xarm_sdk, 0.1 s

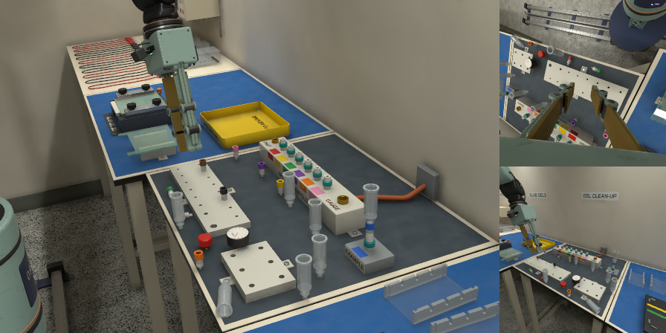R 548 -74 123, 1 -36 -93, -17 92 -36, 45. Base. Camera 307 -1204 600, 29 85 -44, 93 -35 -7
arm.set_servo_cartesian([547.8, -73.6, 123.5, -159.1, -2.9, -170.6])
arm.set_gripper_position(220)
base.move(0.0, 0.0, 0.0)

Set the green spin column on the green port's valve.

arm.set_servo_cartesian([507.3, -78.9, 117.6, -169.5, 0.5, -184.7])
base.move(0.0, -0.1, 0.0)
